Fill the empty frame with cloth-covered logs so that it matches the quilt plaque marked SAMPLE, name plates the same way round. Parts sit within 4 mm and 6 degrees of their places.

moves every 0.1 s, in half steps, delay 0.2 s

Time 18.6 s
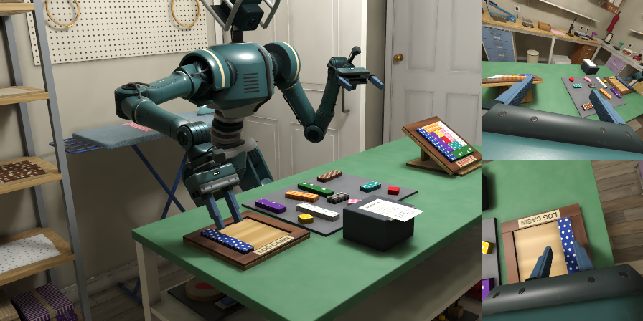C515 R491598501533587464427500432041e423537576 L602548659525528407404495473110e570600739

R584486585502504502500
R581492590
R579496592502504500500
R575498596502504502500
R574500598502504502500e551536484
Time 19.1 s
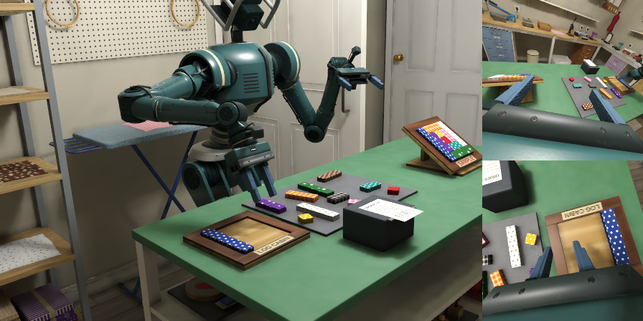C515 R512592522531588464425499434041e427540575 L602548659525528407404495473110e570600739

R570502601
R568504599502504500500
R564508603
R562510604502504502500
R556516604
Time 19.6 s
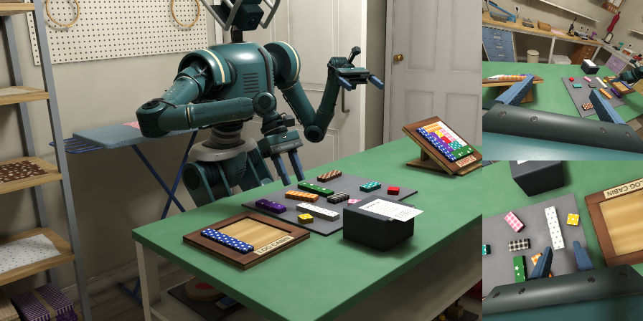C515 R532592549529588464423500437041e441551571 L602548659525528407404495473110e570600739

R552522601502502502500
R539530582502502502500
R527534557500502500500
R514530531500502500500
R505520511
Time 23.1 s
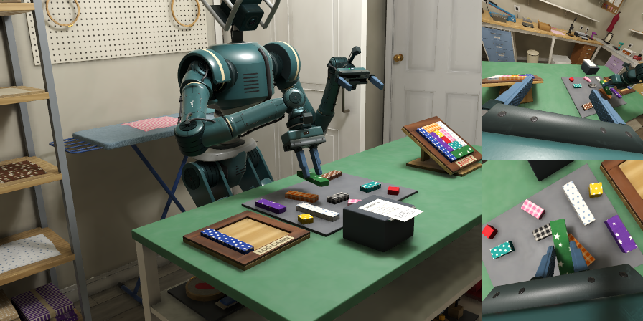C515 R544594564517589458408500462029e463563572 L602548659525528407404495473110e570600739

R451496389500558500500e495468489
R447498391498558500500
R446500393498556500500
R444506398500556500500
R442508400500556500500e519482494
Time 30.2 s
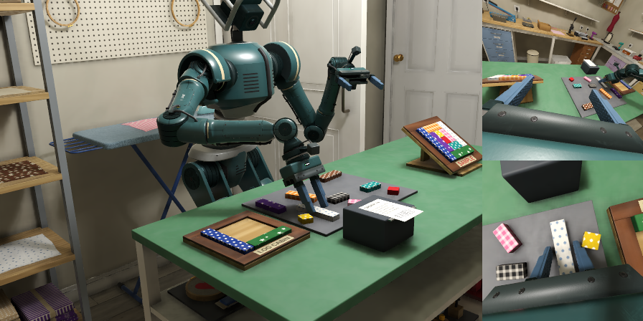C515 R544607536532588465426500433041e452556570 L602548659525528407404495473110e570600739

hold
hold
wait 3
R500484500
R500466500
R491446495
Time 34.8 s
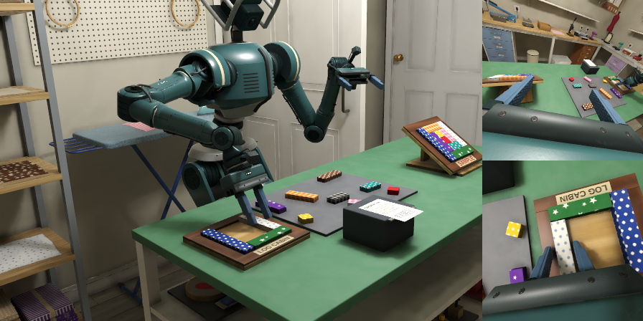C515 R507607521533588465428500431040e425539576 L602548659525528407404495473110e570600739

R498484500
R500466504
R514448517500498500500
R530438535502494500500
R552446567502490502500
R569466593502486502500
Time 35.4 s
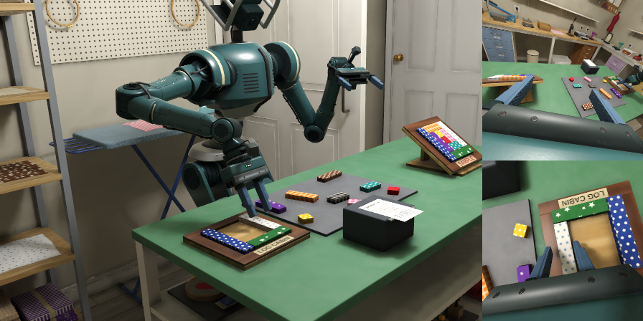C515 R508600523533588465428500431041e424537576 L602548659525528407404495473110e570600739

R579484608502484502500
R577496612502484502500e546528481
R571510613500484502500e552532482
R565520609500484502500
R548536587502486502500
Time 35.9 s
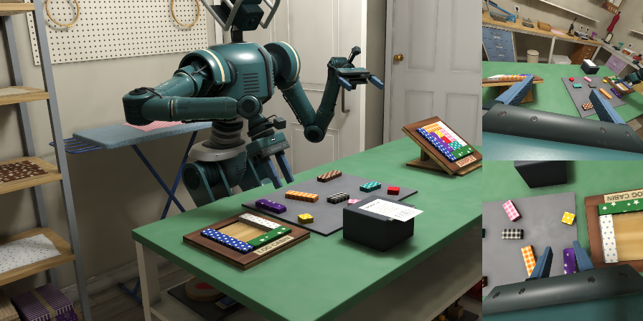C515 R526592546536589471437500422041e431542573 L602548659525528407404495473110e570600739

R531544559502490500500
R516536530502496500500
R505522511
hold
hold
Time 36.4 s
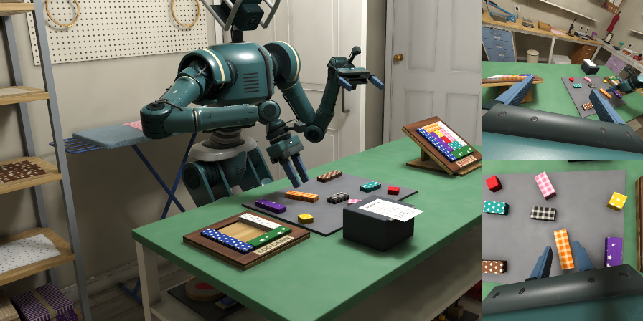C515 R537600566538589475445500416041e441551571 L602548659525528407404495473110e570600739

hold
R500500500
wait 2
R500514498500498500500
R500528498
R500530498
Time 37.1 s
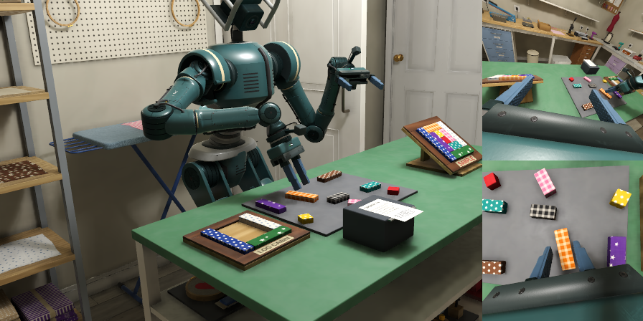C515 R537602566538589475445500416041e441551571 L602548659525528407404495473110e570600739

R500522498
hold
hold
R500500502
hold
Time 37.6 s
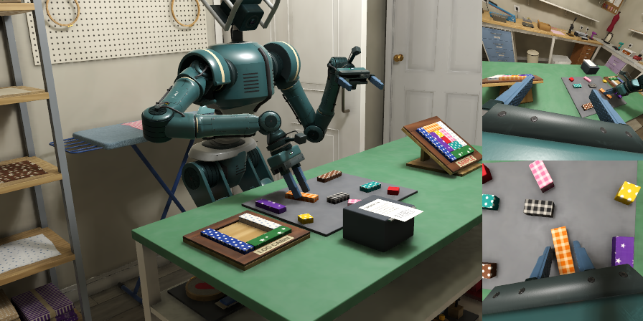C515 R537607566538589476446500416041e441553571 L602548659525528407404495473110e570600739

hold
hold
R500500500500500500460
hold
hold
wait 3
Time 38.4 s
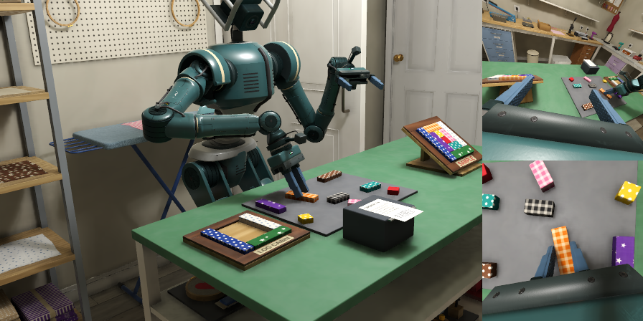C515 R537607566538589476446500416029e441553571 L602548659525528407404495473110e570600739

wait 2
R500486500
R500468496500502500500
R490446485500514502500
R476436468500530502500
R460446450500548502500
R450462435500562502500
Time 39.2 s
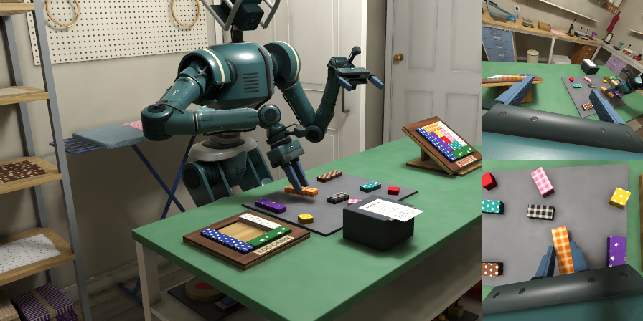C515 R536601565537589474442500418029e441551571 L602548659525528407404495473110e570600739

R444478430502568502500
R440486428502568500500
R438492431500568500500
R434498433500568502500
R433500437502570502500
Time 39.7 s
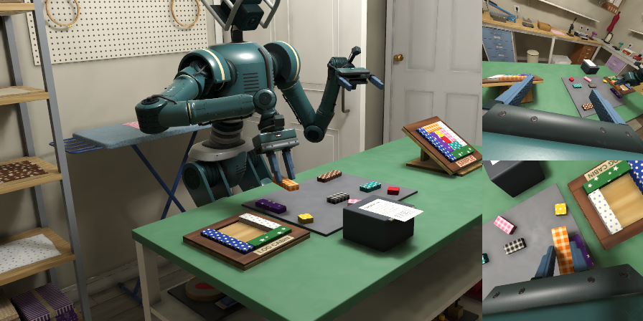C515 R523591548518590460408500460029e438546571 L602548659525528407404495473110e570600739

R433502437502570502500
R431504439502568502500
R431506443502568500500
R427512444502568500500
R430522448500566500500e502496498
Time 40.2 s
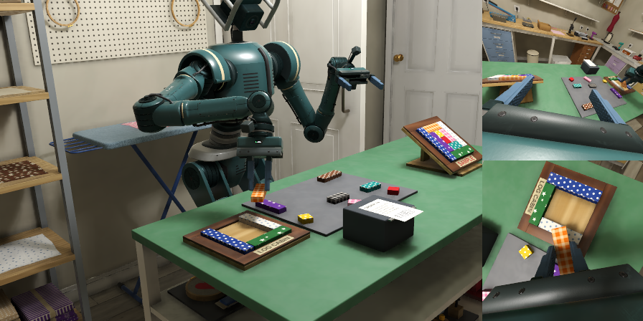C515 R505591531490591460403499523029e437546571 L602548659525528407404495473110e570600739

R443532458500554500500e506500497
R458534470500540500500
R476530485500522500500
R491520495
hold
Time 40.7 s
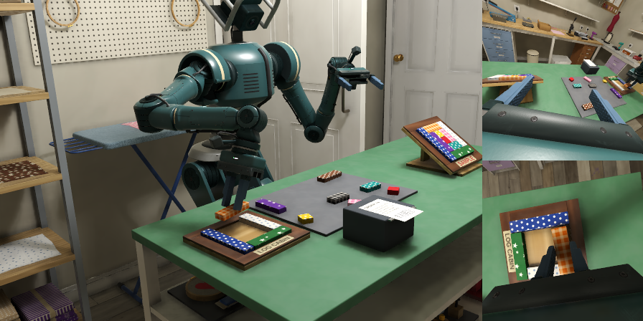C515 R488598519471591472429499570029e438546571 L602548659525528407404495473110e570600739

R500502500500500500500
hold
R500500500
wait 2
R500504500
R502510502502498498500
R502512502
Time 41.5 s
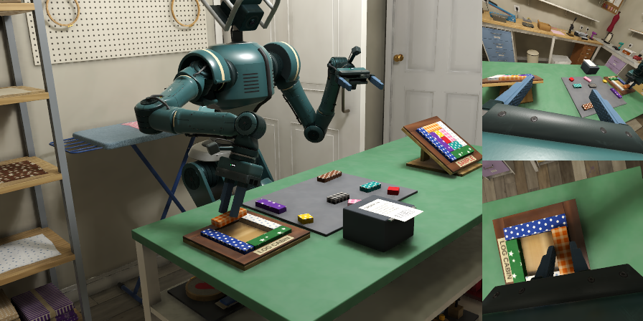C515 R487600519470591472431499572029e438547571 L602548659525528407404495473110e570600739

R500510500
R496508496
R493504495
R496502496498500502500
R500500500496500502500
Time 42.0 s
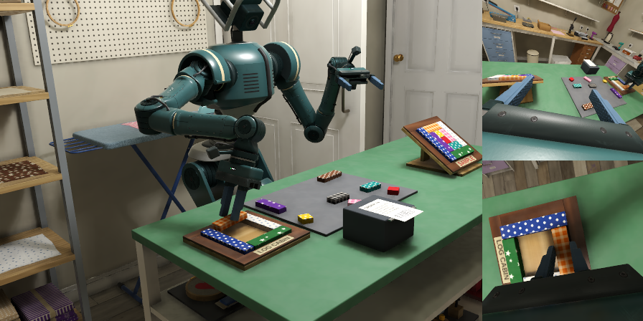C515 R487603519471592473430499572029e438547571 L602548659525528407404495473110e570600739

R502502502494500505500
R500504502493500507500
R498514504
R497522506
R499516506
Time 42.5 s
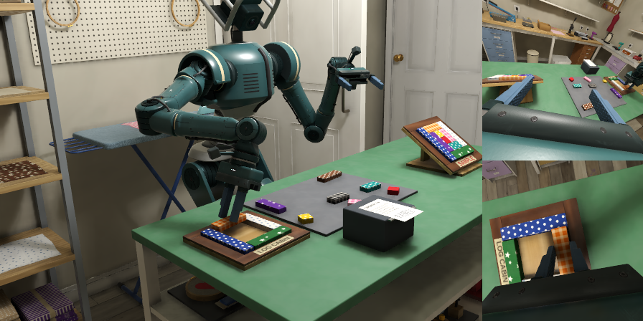C515 R487603518468590470431499572029e438548571 L602548659525528407404495473110e570600739

hold
hold
hold
R498502500500500502512
hold
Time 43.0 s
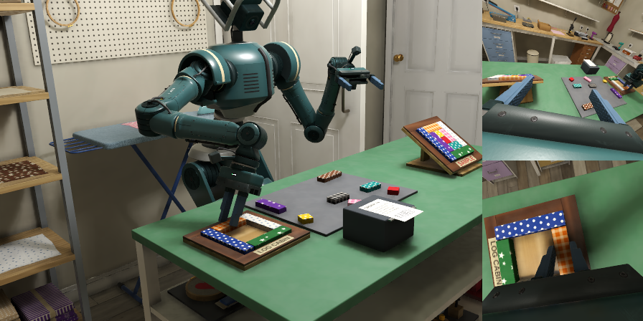C515 R486606519467589469431500572029e438549571 L602548659525528407404495473110e570600739

R500500500500500500500
hold
hold
hold
R500484500
R502466502500498500500
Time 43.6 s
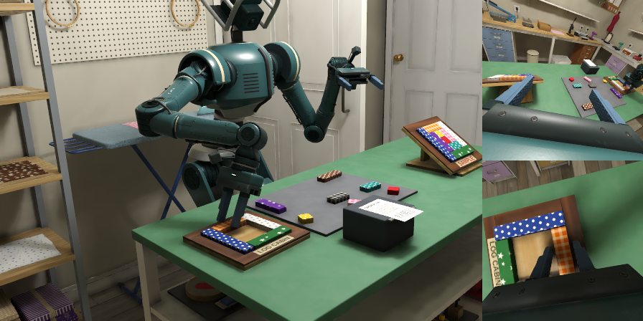C515 R486607519467589469431500572041e438549571 L602548659525528407404495473110e570600739

R509448509500486500500
R520440518500470500500
R533450528500452500500
R542468537500438500500
R547482543500432500500
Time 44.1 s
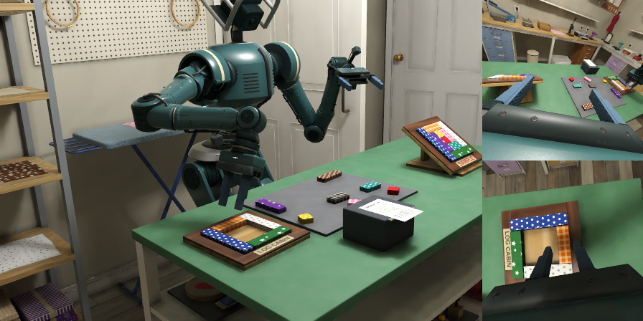C515 R489595522472589464420500561041e436545571 L602548659525528407404495473110e570600739

R545490545500432500500
R546496547500432500500
R544502547500432500500
R544504547502434500500
R542506550502434500500
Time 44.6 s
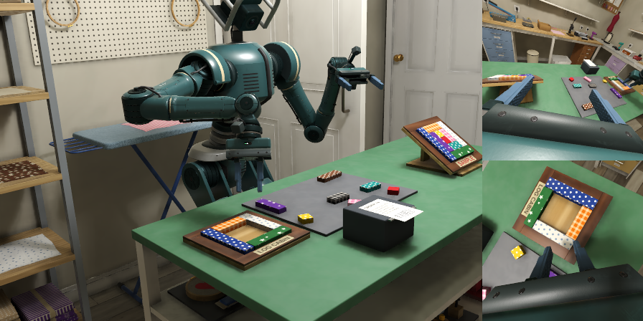C515 R502592534499589454400500502041e429540574 L602548659525528407404495473110e570600739

R542512552500432500500
R538520550500434500500
R531532543500446500500
R521538530500462500500
R512532517500478500500
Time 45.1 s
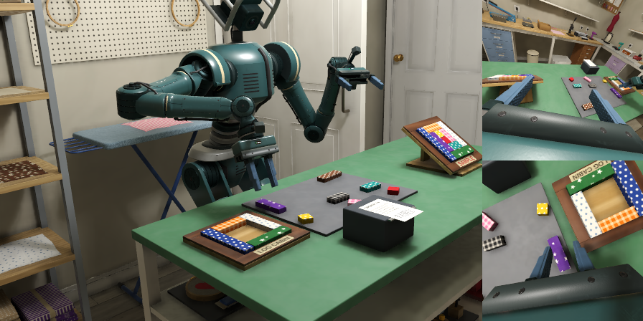C515 R513595547524589462417499444041e425537576 L602548659525528407404495473110e570600739

R505520506
R500510500
hold
hold
hold
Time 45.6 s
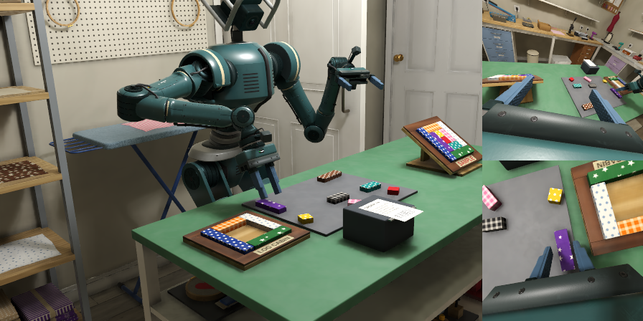C515 R515601550529589466425499433041e425539576 L602548659525528407404495473110e570600739

hold
R500514500502500498500
R500528500
R500528500
R500518500
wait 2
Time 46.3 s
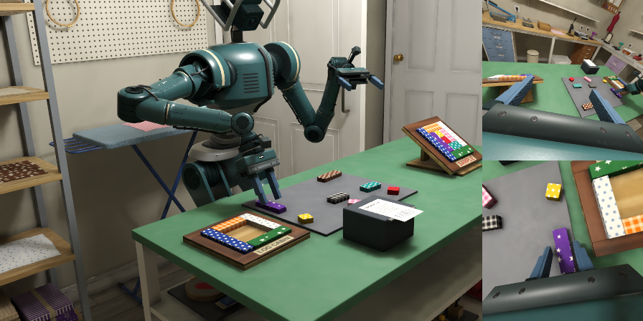C515 R515605550530589467425500434041e425540576 L602548659525528407404495473110e570600739

hold
R502500500500500500460
hold
hold
hold
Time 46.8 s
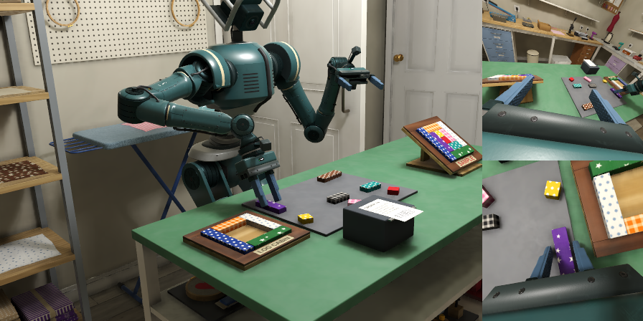C515 R515607550530589467425500434035e425540576 L602548659525528407404495473110e570600739

hold
hold
R500484500
R498466498
R494444485
R488432465
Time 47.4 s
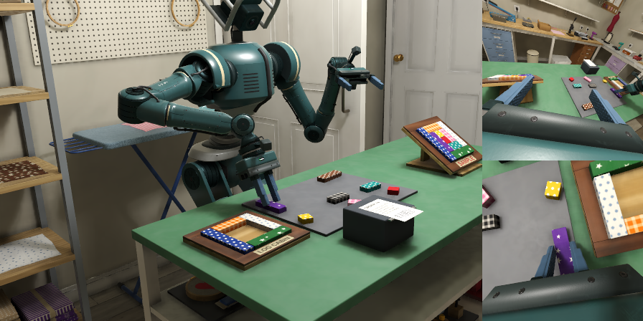C515 R515605550530589467425500434029e425540576 L602548659525528407404495473110e570600739

R474440430502498502500
R462458400504498504500
R453478383504498504500
R448492379502498502500
R445508383500498502500
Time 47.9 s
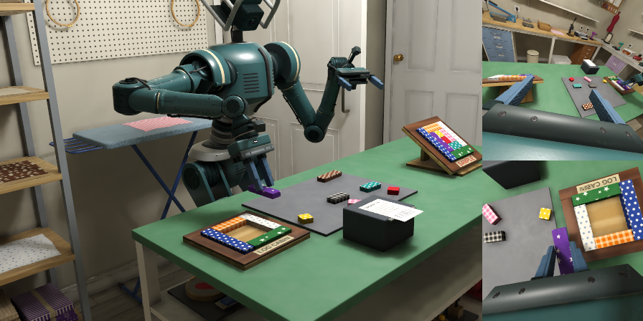C515 R510591536529590469426501433029e422534577 L602548659525528407404495473110e570600739

R445520389500498504500
R456534414500498504500
R470542445
R483536474500500502500
R493524491
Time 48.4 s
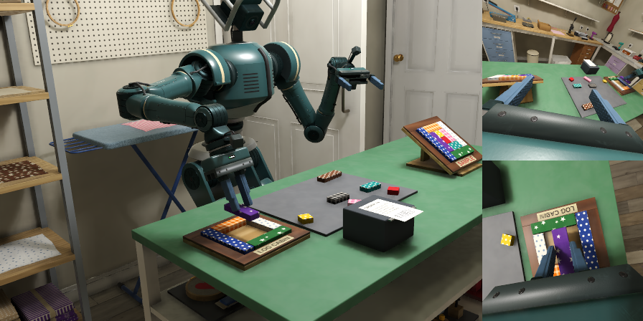C515 R496594507528592472427501431029e426538575 L602548659525528407404495473110e570600739

hold
hold
hold
hold
hold
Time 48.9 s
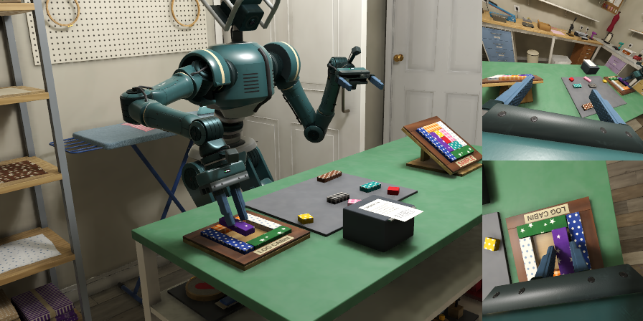C515 R493599504527592472427501431029e428540574 L602548659525528407404495473110e570600739

R500508500
R498516500
R498518500
R500512500
R502506498
R504502496
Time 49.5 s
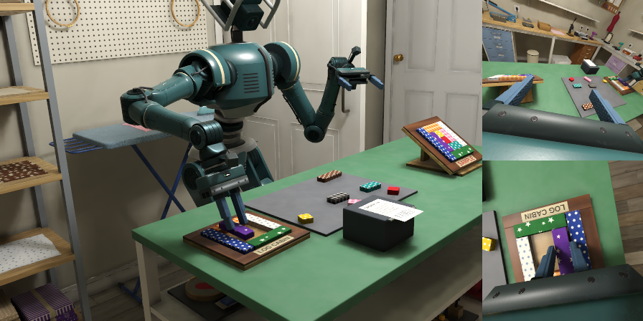C515 R493602504527592472427501431029e428541574 L602548659525528407404495473110e570600739

R504500496498500500500
R502502500496500498500
R500502502493500495500
R498504502493500493500
R494508499
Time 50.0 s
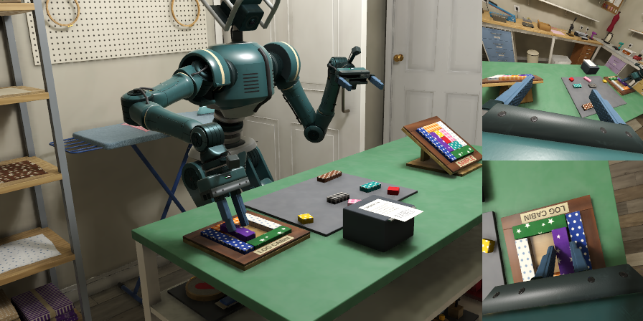C515 R494603503528591470427500431029e428541574 L602548659525528407404495473110e570600739

R494514497
R496510496
hold
hold
R498500500500500500512
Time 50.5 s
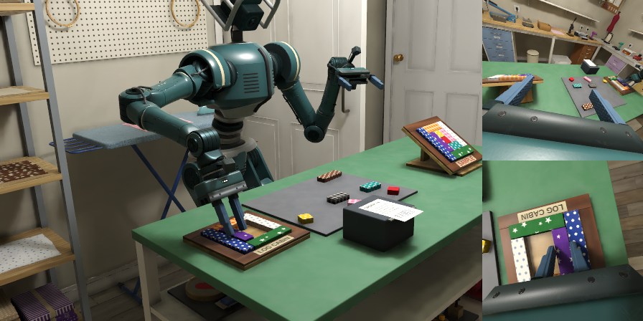C515 R493605503530590468427500431029e426540575 L602548659525528407404495473110e570600739

hold
R500500500
hold
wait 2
R500486500
R504468502500498500500
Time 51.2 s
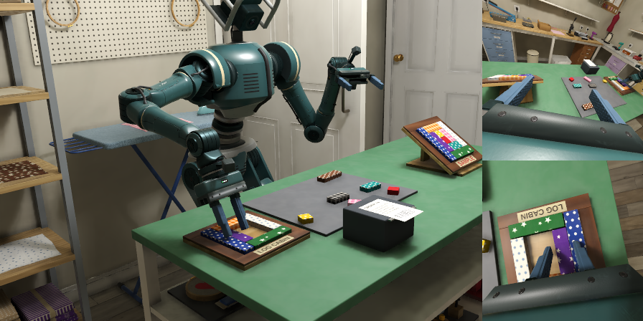C515 R493605503530590468427500431041e426540575 L602548659525528407404495473110e570600739

R525454511498490500500
R551452526498480500500
R581462543500470498500e521504490
R603472557500462498500
R612482566500456498500
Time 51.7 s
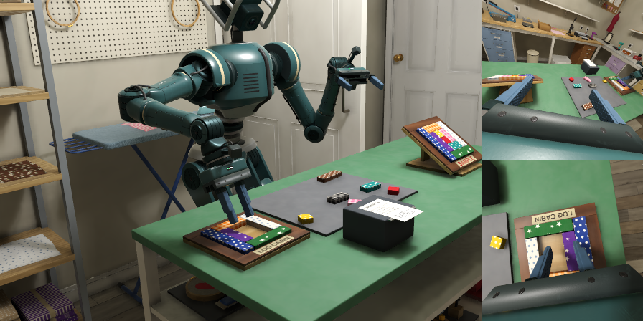C515 R498597505533589469433499426041e427539575 L602548659525528407404495473110e570600739

R610490568500456498500
R607494570500456498500
R605496573500456498500
R603496577500458498500
R604498581500458498500
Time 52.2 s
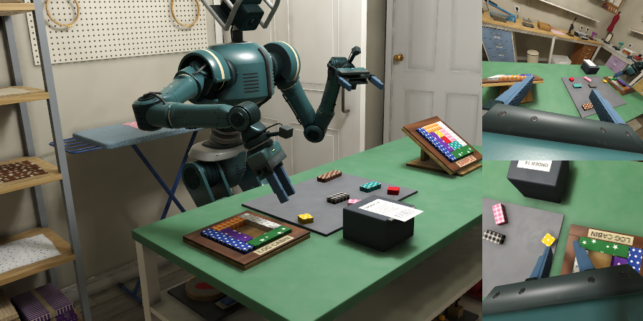C515 R527592522543589484466500406041e439545570 L602548659525528407404495473110e570600739

R600500581500456498500
R598502584500456498500
R594502586500458498500
R593504590502456498500
R589506591502456498500
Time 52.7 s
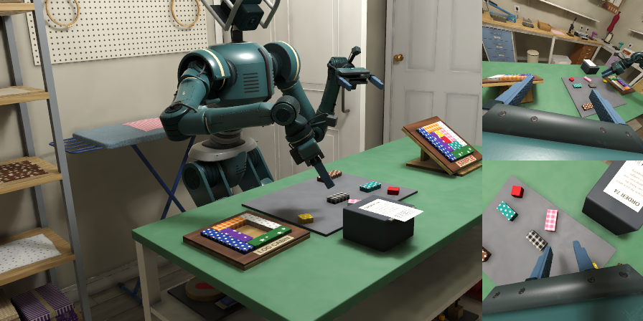C515 R554592543547588503505500400041e458552568 L602548659525528407404495473110e570600739

R587510593502456498500
R583516595500458498500
R577522592500460498500
R559530576502466498500
R540534552502476498500
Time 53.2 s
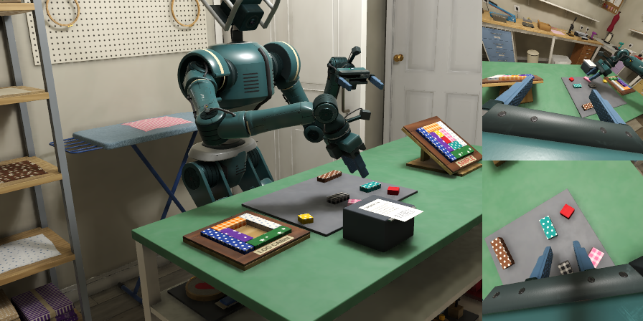C515 R578594568544587522544501410041e481556571 L602548659525528407404495473110e570600739

R521528528500488498500
R507518509
hold
R500504500500500500500
hold
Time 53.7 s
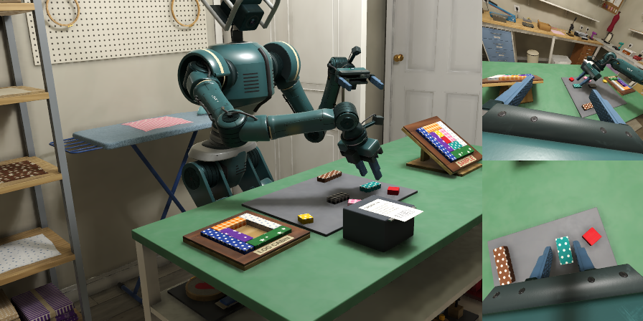C515 R588601580540587531561500421041e492559576 L602548659525528407404495473110e570600739

hold
hold
R500514500
R502528500500500502500
R502528502
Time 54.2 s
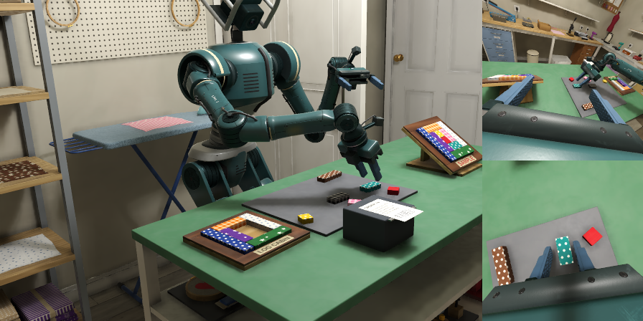C515 R588602580540587531561500421041e492560576 L602548659525528407404495473110e570600739

R500516502
hold
R500502500
hold
hold
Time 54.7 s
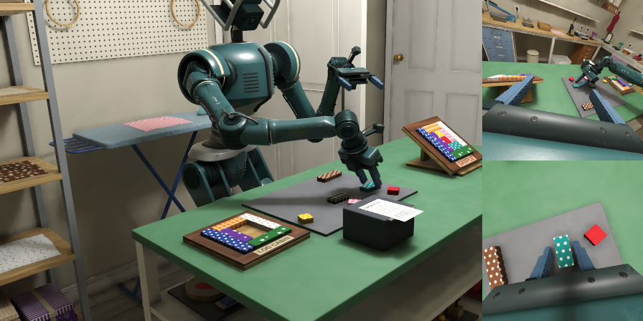C515 R588607581539587531561501421041e492561577 L602548659525528407404495473110e570600739

R500500500500500500460
hold
hold
hold
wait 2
R500484500
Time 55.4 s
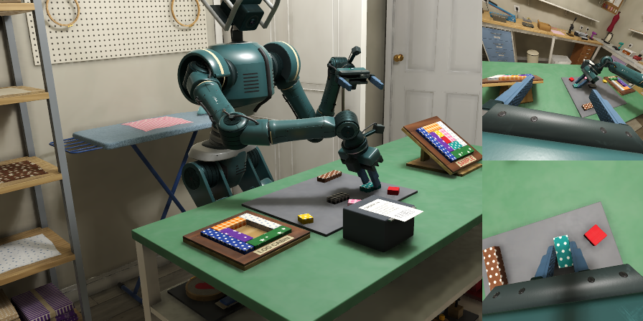C515 R588607581539587531561501421029e493561577 L602548659525528407404495473110e570600739

R498466496500502500500
R490450483500514500500
R478446468500530500500
R466452447500548502500
R456464434500562502500
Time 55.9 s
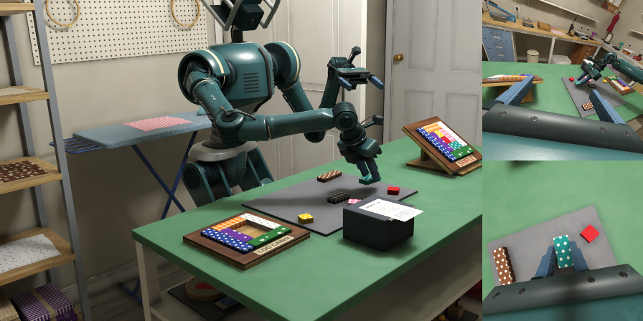C515 R587599578541587528555501416029e491559575 L602548659525528407404495473110e570600739

R452476429500566502500
R450486431500566502500
R448490431500568502500
R444492432500568502500
R442494432500568502500
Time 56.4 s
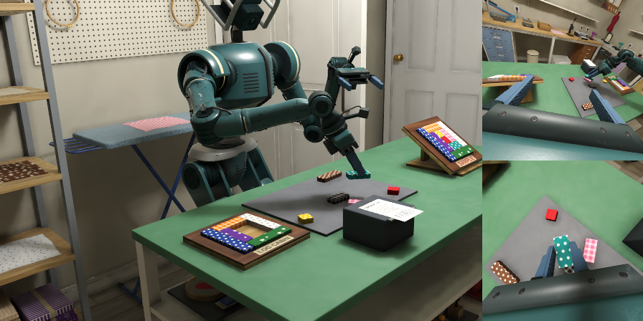C515 R574591561548588501501501400029e475555569 L602548659525528407404495473110e570600739

R440496434500566502500
R440498436500566502500
R438500437500566504500
R435500437502568504500
R433500439502568502500
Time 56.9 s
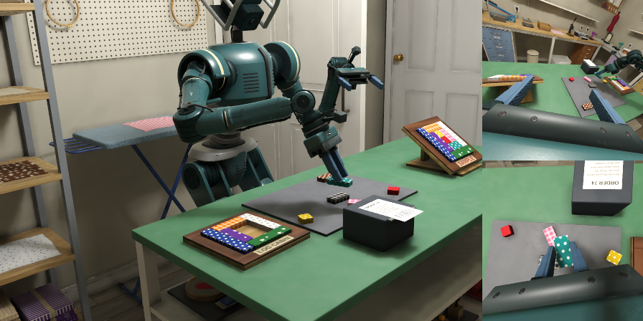C515 R558590543538588473442500419029e464553568 L602548659525528407404495473110e570600739

R431502441500568502500
R431502443502566502500
R431502445502566502500
R430502448502566502500
R428504450502568502500
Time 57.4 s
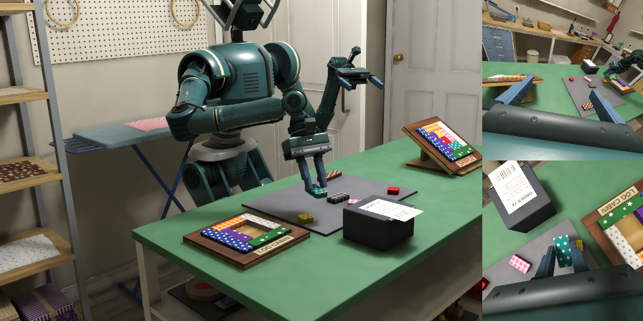C515 R540590527514590458405500468029e460552568 L602548659525528407404495473110e570600739

R426506452502568500500
R426508454500566500500
R427510456502566502500
R427516458502566502500
R429520462502564500500
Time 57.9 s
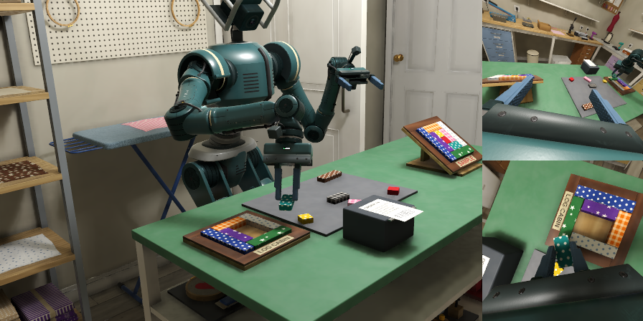C515 R520592514487590459404500529029e459551568 L602548659525528407404495473110e570600739

R440526469500554500500
R455528479500540500500
R477524489500522500500
R491516495500510500500
R498510498
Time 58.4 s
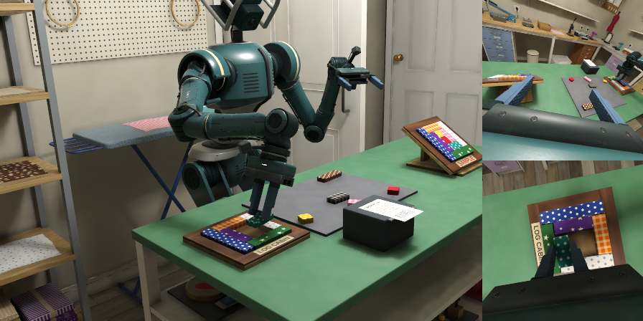C515 R504598506469591471430499571029e461552568 L602548659525528407404495473110e570600739

hold
hold
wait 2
R500504500500498498500
R500508500
R500510500
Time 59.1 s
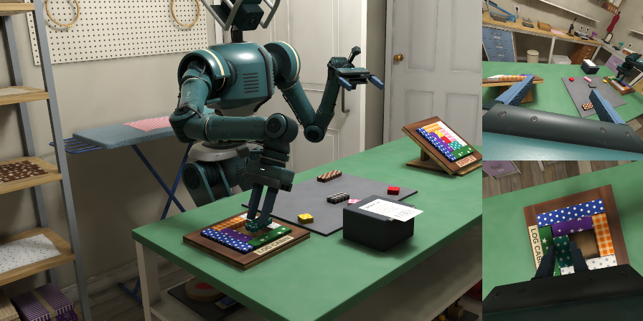C515 R504600506468591472431499573029e462553568 L602548659525528407404495473110e570600739

R500510498
R498508496
R495504494
R498500496498500502500
R500500500494500505500
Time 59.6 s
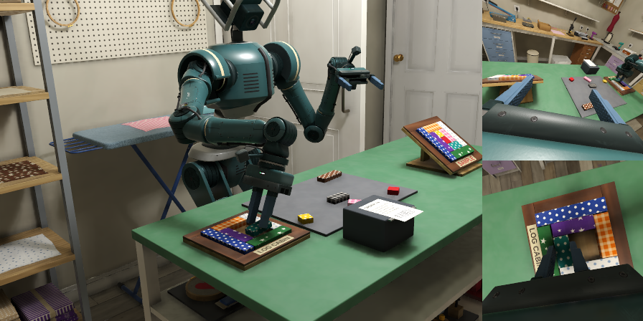C515 R504602506469591471431499572029e461554568 L602548659525528407404495473110e570600739

R502502502491500507500
R502504502491500509500
R506508499495500507500
R508514497
hold
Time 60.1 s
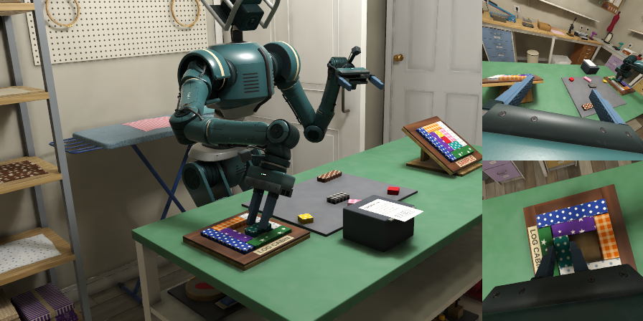C515 R504603505465588467431500572029e462554568 L602548659525528407404495473110e570600739

hold
hold
R500500500500500500512
hold
hold
